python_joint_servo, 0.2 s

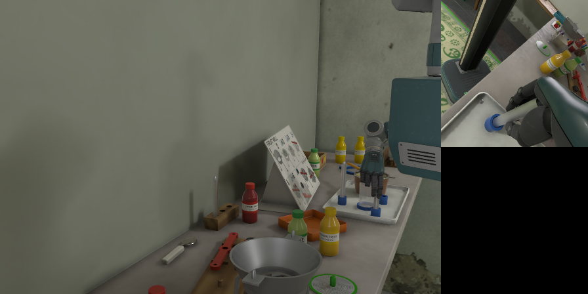R joints 36 73 -51 102 110 -86 -101, 362 -287 84, 0 0 -100, -52 85 0, 8, tips 13 34 123, 24 60 125, 6 53 123, -10 43 56, -22 42 51. Torso joints 732. Base. Camera -404 1025 540, 76 -62 -20, -63 -77 -1
arm.servo_j([0.631, 1.271, -0.888, 1.785, 1.924, -1.497, -1.756])
arm.gripper.move(0.008)
arm.move_thumb(0.013, 0.034, 0.123)
arm.move_index(0.024, 0.060, 0.125)
arm.move_middle(0.006, 0.053, 0.123)
arm.move_ring(-0.010, 0.043, 0.056)
arm.move_little(-0.022, 0.042, 0.051)
torso.move(0.732)
base.move(0.000, 0.000, 0.000)

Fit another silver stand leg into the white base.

arm.servo_j([0.624, 1.273, -0.892, 1.786, 1.921, -1.494, -1.758])
arm.gripper.move(0.009)
arm.move_index(0.024, 0.061, 0.125)
arm.move_middle(0.006, 0.054, 0.123)
arm.move_little(-0.021, 0.041, 0.052)
torso.move(0.731)
